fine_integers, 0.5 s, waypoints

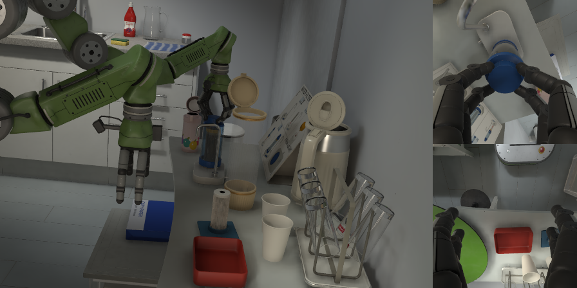R 355 -156 215, 0 0 -100, 0 100 0, 126, tips 18 -74 147, 18 74 147, -18 74 147, -18 -74 147. L 548 479 199, 0 0 -100, -87 49 0, 29, tips 19 22 146, 18 -23 146, -18 -22 146, -18 21 146. Base. Camera 459 -1218 681, 6 95 -32, 99 -3 10
35513,-15554,21534,0,-31405,23,12610,1842,-7382,14668,1842,7364,14674,-1842,7364,14674,-1842,-7364,14674,54763,47931,19892,-15876,27074,-22,2877,1861,2225,14590,1842,-2251,14627,-1842,-2179,14599,-1842,2121,14579,0,0,0

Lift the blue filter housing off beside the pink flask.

35538,-15600,21517,0,-31398,-2,12610,1842,-7381,14668,1842,7362,14675,-1842,7362,14674,-1842,-7362,14674,54856,47738,20093,-27070,15948,21,1382,1796,291,13796,1942,748,13325,-1742,620,13398,-1742,-680,13379,3,-2,-4
